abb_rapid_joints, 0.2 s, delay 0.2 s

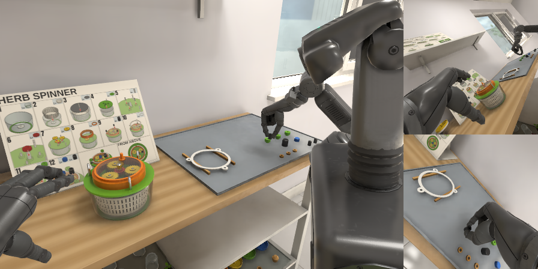R joints 132 126 -77 133 87 -98 23, 236 -500 100, 0 0 -100, 94 -34 0, 2, tips 15 33 124, 16 56 126, 6 45 63, -10 43 56, -22 42 51. L joints 121 65 -109 98 6 48 91, 502 157 182, 15 -75 -64, -12 63 -77, 96, tips 15 12 123, 21 -106 124, 4 -106 125, -13 -107 122, -28 -104 102. Torso joints 172. Base. Camera 182 385 467, 30 -86 -40, -94 -34 2
T_ROB_R: MoveAbsJ [132.5,125.8,-76.7,133.1,86.8,-98.2,22.7], vmax, fine, tool0;
T_ROB_R: g_MoveTo 1.9;
T_ROB_R: Set_thumb [15.0,33.5,124.5];
T_ROB_R: Set_index [16.0,56.0,125.7];
T_ROB_R: Set_middle [6.2,44.8,63.1];
T_ROB_R: Set_ring [-10.4,42.5,55.9];
T_ROB_R: Set_little [-21.8,41.5,51.0];
T_ROB_L: MoveAbsJ [121.5,65.3,-109.4,98.2,5.6,47.8,90.9], vmax, fine, tool0;
T_ROB_L: g_MoveTo 96.0;
T_ROB_L: Set_thumb [15.1,12.0,123.1];
T_ROB_L: Set_index [21.1,-105.7,124.2];
T_ROB_L: Set_middle [4.0,-106.2,125.3];
T_ROB_L: Set_ring [-12.5,-106.9,121.5];
T_ROB_L: Set_little [-28.1,-104.4,102.2];
Set_torso [172.0];
Set_base [0.0,0.0,0.0];

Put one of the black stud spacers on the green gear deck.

T_ROB_R: MoveAbsJ [128.3,105.4,-77.4,139.5,83.0,-101.6,54.7], vmax, fine, tool0;
T_ROB_R: g_MoveTo 0.0;
T_ROB_R: Set_thumb [17.0,48.7,119.6];
T_ROB_R: Set_index [19.0,42.0,120.7];
T_ROB_R: Set_middle [6.2,44.8,63.0];
T_ROB_R: Set_ring [-10.6,42.9,55.7];
T_ROB_R: Set_little [-21.3,41.3,51.5];
T_ROB_L: MoveAbsJ [121.9,65.4,-109.3,98.3,5.4,47.8,91.2], vmax, fine, tool0;
Set_torso [170.1];
Set_base [0.1,0.0,0.0];
